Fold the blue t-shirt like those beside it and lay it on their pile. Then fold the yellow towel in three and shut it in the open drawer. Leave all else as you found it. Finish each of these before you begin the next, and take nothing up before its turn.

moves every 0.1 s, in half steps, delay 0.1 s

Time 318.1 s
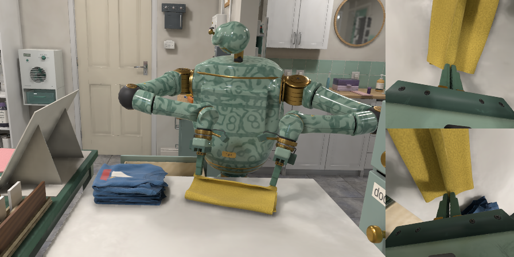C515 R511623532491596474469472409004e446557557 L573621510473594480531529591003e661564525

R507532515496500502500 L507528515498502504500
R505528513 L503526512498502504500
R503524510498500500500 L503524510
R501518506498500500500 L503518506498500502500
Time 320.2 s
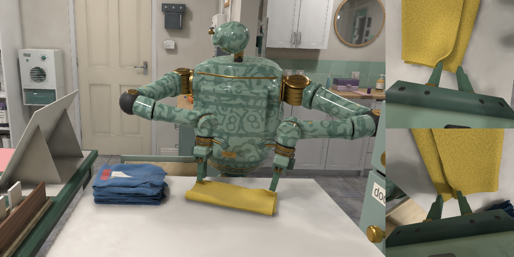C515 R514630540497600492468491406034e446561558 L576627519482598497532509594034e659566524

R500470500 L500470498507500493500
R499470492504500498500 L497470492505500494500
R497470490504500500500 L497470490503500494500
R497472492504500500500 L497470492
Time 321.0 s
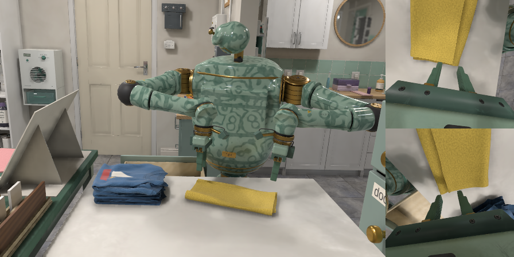C515 R513618538500600499468499405040e445552557 L576615517490599503532501595040e654560518

R500496500
L500498500
hold
hold
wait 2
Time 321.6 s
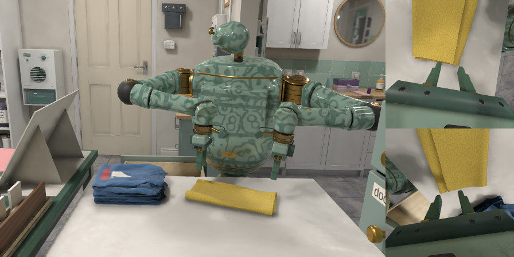C515 R513618538500600500468500405040e445551557 L576614516490599503532500595040e653559518

R499500494 L498502496
R497502488500500500503 L495504489500500498503
R496504479 L490506481498500496500
R495506471500500500503 L485506474498500496503
R492506465 L483508466499500494500
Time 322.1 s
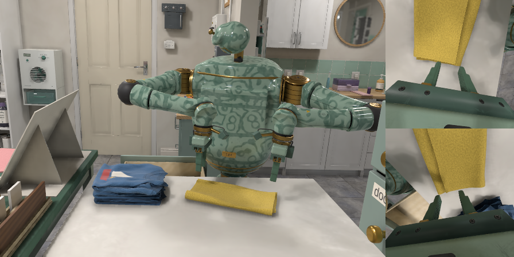C515 R512618535500600500468500405043e445552557 L575615514492600503532500595043e651559517

R492508461500500500503e504518498 L482510462497500494503
R492510457 L480512462497500494500
R492512459498500500503 L480512462497500494503
R490514461 L484516462497500494500
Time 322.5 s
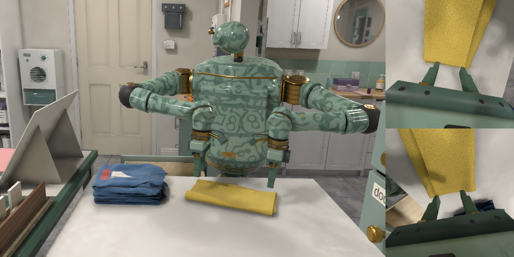C515 R511620527500600501468500405049e446555557 L571618507496600502532500595049e645560513

R490518461 L485522466496500496500
R491526467 L487530472498500498500
R495532475 L488534479
R496534481 L491534485
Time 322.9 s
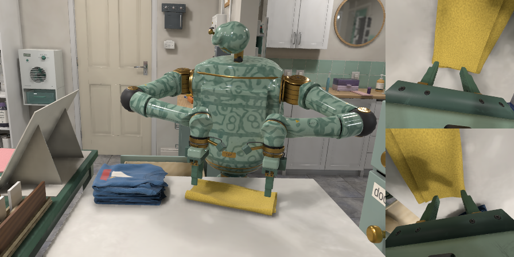C515 R509625519500600500468500405052e448558556 L567622499500600500532500595052e639563510

R497530486 L495530489
R497524490 L499524492
R499516494500500498500 L498516496
R500508498 L498508498
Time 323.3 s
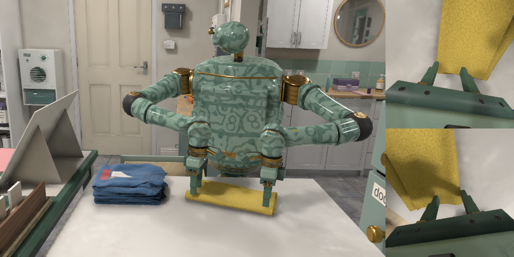C515 R508631516499600500468500405052e450563556 L566629496500600500532500595052e637567510

R500502500
hold
hold
R501502506 L502502504
R503506510 L503504506
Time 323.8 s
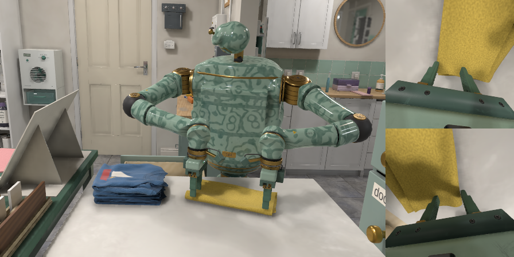C515 R508632515500600500468500405052e450564556 L566630496500600500532500595052e637567510

R503508512500500502500 L503506508
R503506512 L503506508
L501504506
hold
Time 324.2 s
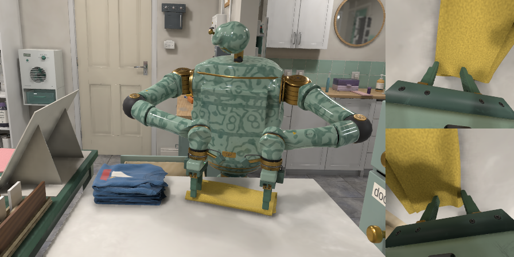C515 R508634517499600500468500405052e450565556 L567631497500600500532500595052e637568511

R500500502
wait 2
R500502500 L500502502
R500504500 L500504502
R500504500 L500506500
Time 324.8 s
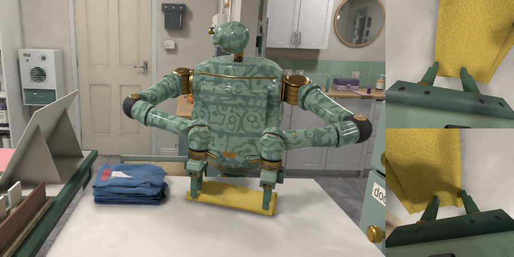C515 R508634518499600500468500405052e450565556 L567632498500600500532500595052e637568511

R500504502 L500506500
R500504502 L500506500
L500506500
R500504500
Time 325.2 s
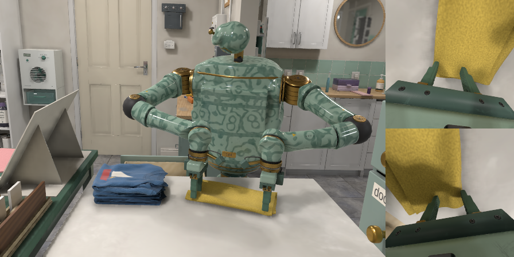C515 R508635518499600500468500405052e450566556 L567633498500600500532500595052e637569511

R500504500500500500493 L500504500500500500493
hold
R500504500
L502504502
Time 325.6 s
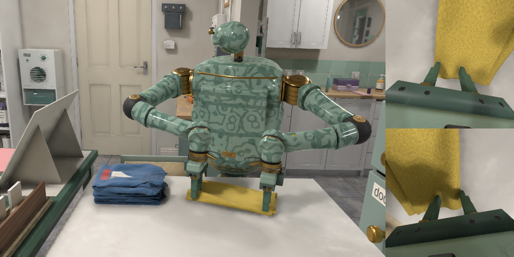C515 R508635518499600500468500405045e450566556 L566633498500600500532500595045e637569511

R500504500500500500495 L502504502500500500494
L500504500
L500504500
R500504500
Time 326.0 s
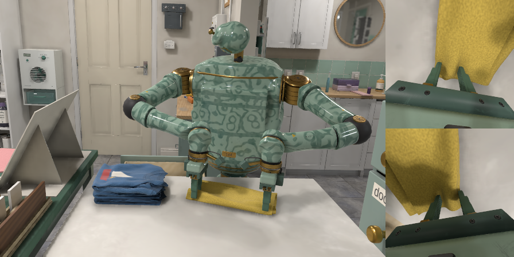C515 R508636518500600500468500405040e450566556 L566634498500600500532500595040e637569511

R500504500500500500493 L500506500500500500495
hold
R500506500500500500495 L500504500500498500493
hold
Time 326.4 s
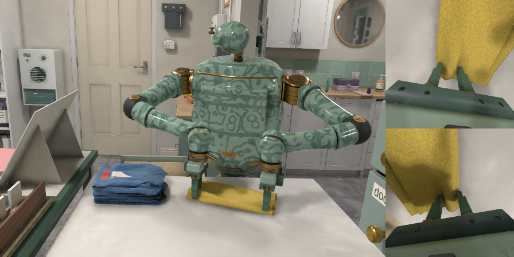C515 R508636518500600500468500405030e450566556 L566634498500600499532501595029e637569511

R500504500500500500493 L502506502502500498494
hold
R500504500500500500493 L502506500500500500493
hold
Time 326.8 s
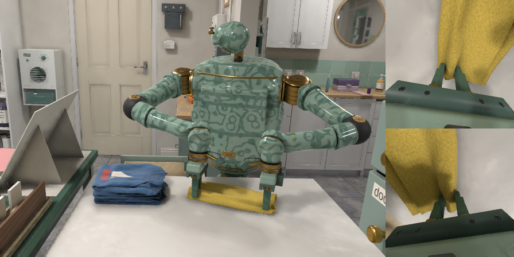C515 R508636518500600500468500405021e450566556 L566634498500600500532500595021e637569511

R500506500500500500490 L502504500500500500492
hold
R500504502500500500492 L500506500500500500491
R500504502498500500492 L500506500500500500491
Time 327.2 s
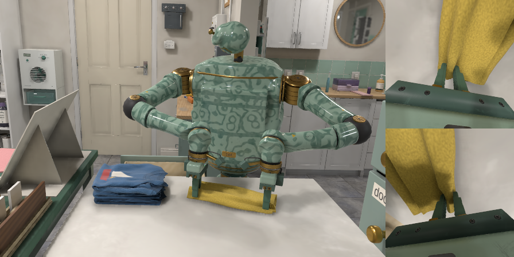C515 R508636518500600500468500405016e450566556 L567634498500600500532500595015e637569511

R500506500500500500492 L500506500500500500492
R500506500500500500492 L502506500500500500492
R500506500500500502492 L502506500500500500493
hold
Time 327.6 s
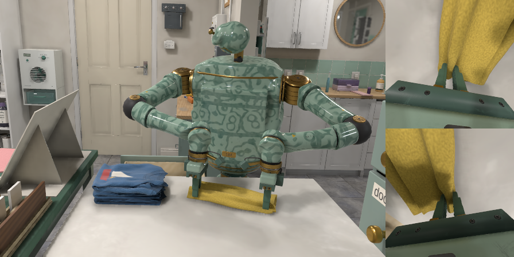C515 R508636518500600500468500405015e450566556 L566634498500600499532501595014e637569511

R500506500500500500500
hold
hold
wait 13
R500500502 L502500502502498498500
